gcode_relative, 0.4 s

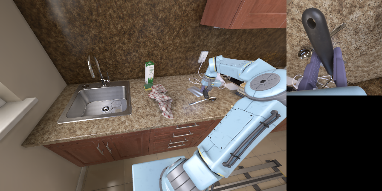R 487 -325 1084, 0 0 -100, 32 95 0, 25. Base. Head -9 41. Camera 23 172 1505, 74 -11 -66, -15 -99 0

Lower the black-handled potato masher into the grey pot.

G91 G1 X12.0 Y5.4 Z18.3 A0.0 B0.1 C15.9 S1.3
